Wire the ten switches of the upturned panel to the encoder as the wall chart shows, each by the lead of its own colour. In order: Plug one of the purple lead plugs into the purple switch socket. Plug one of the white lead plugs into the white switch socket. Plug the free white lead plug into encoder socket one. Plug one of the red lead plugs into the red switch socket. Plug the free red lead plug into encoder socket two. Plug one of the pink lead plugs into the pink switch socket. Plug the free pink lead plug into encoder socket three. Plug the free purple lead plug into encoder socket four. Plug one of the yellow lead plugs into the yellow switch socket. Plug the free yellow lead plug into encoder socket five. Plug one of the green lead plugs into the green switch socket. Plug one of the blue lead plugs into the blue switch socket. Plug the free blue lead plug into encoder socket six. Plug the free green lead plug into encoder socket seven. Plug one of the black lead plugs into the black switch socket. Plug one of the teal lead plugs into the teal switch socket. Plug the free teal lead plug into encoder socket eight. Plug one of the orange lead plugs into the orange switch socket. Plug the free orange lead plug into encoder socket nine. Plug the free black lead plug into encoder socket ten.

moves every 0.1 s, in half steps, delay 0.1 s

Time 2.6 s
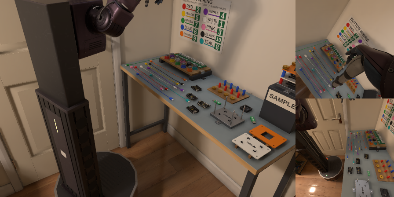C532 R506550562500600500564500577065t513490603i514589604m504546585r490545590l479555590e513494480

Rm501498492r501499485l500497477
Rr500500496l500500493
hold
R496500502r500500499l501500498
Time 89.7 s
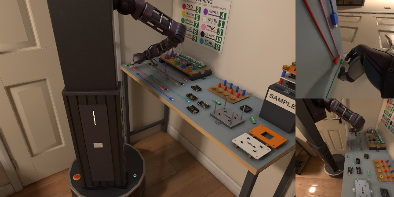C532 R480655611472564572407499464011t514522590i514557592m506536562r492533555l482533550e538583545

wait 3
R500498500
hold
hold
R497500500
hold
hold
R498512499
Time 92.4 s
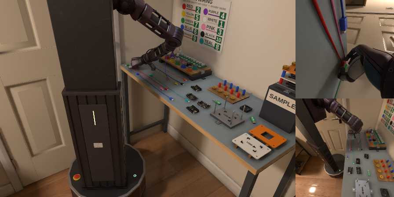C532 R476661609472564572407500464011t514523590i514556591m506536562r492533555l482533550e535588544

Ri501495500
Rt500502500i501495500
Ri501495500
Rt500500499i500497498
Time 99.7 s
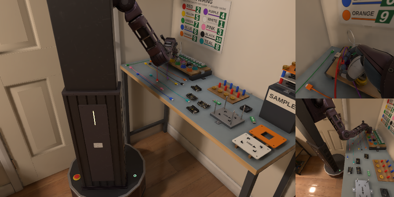C532 R536642628460577551580501561002t515529590i517550592m506538552r491537546l482536542e516608526

R496506502t502519489i503481487
R496506502498502499500
hold
hold
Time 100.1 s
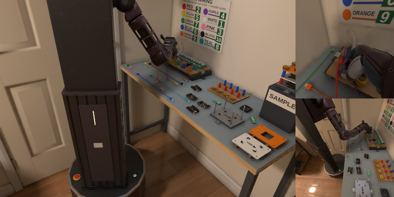C532 R536642628462578550580501560003t516529590i516550592m506538552r491537546l482536542e516608527

R496508502498502496500
R496508502496504492500
R494508505489502487500
R494508505483498486500
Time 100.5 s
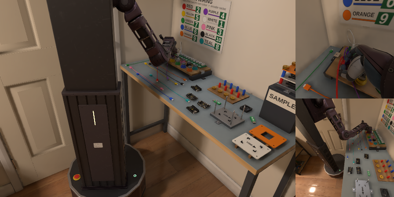C532 R535642628465580550581499558003t516529590i516550592m506538552r491537546l482536542e514609527

R494508505482494487500
R497510505487492494500
R496510502500494503500
R498512499515500510500
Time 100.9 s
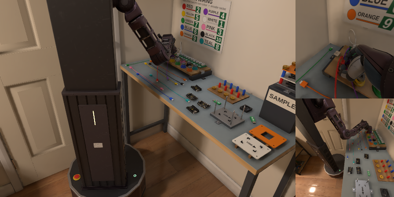C532 R535642628469586541579499561003t516528590i516549592m506538552r491537546l482536542e516608530

R498512499518510513500
R497512498513516509500
R496510502503510502500
R496510502493502495500
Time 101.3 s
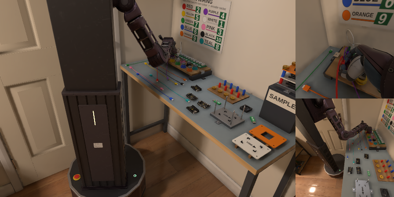C532 R535642628467579552583498556003t516529590i516550592m506538552r491537546l482536542e513610527

hold
hold
hold
R497510505494500501500
R497508505490498500500
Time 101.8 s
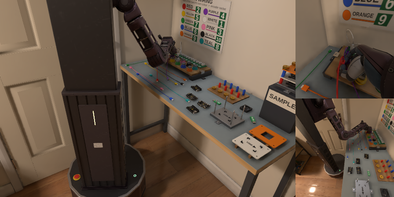C532 R535642628469581550583498556003t516529590i516550592m506538552r491537546l482536542e512610528

R495508507482494495500
R494508508477492491500
R495510507480490491500
R497510505487490494500
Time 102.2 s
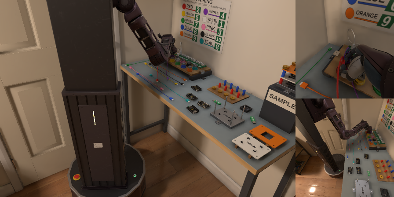C532 R535642628470586541581501559003t516528590i516550592m506538552r491537546l482536542e514609531

R496512502500496503500
R497514500514502512500
R498514499518510513500
R497514498513514509500
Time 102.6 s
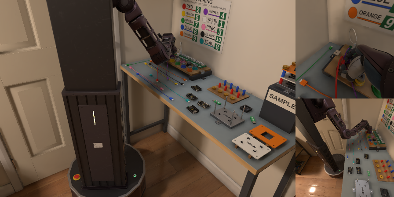C532 R535643628468586540579501561003t516528590i516550592m506538552r491537546l482536542e516608531

R494514501502510501500
R495512504492502497500
hold
hold
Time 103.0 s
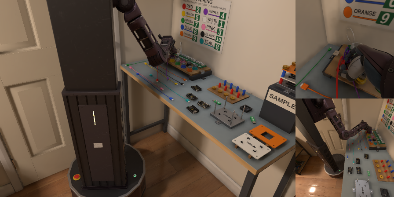C532 R535643628468584545583501556003t516528590i516550592m506538552r491537546l482536542e512610530

R496506502498500499500
hold
hold
hold
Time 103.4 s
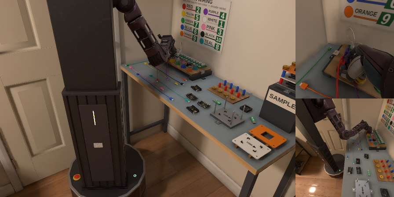C532 R535643628469585544583501557003t516529590i516550592m506538552r491537546l482536542e513610530

hold
hold
hold
hold
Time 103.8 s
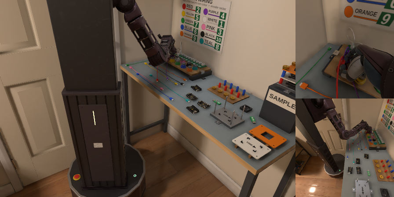C532 R535643628469585544582501557003t516529590i516550592m506538552r491537546l482536542e513610530

hold
hold
hold
hold
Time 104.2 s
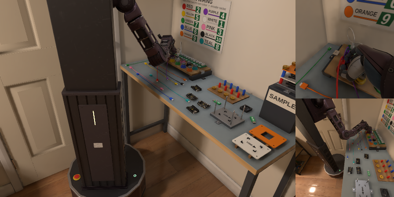C532 R535643628469584544582501557003t516529590i516550592m506538552r491537546l482536542e513610530

hold
hold
hold
hold
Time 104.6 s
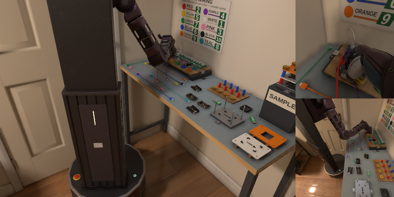C532 R535643628469584544582501557003t516529590i516550592m506538552r491537546l482536542e513610530

hold
hold
hold
hold
